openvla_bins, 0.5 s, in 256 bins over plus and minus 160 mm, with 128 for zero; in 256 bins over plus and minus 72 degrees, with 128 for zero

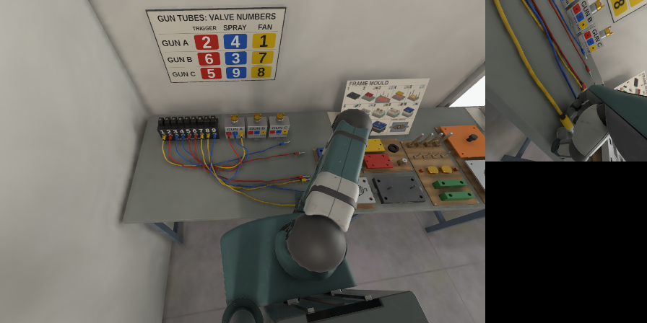R 279 211 981, 34 50 80, 4 -86 52, 12, tips 17 28 107, 18 66 108, 6 43 74. Base. Head -10 59. Camera 948, 0 -51 -86

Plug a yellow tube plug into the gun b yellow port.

128 128 128 128 128 128 10 128 132 128 129 122 128 128 128 128 128 128 128 128 128
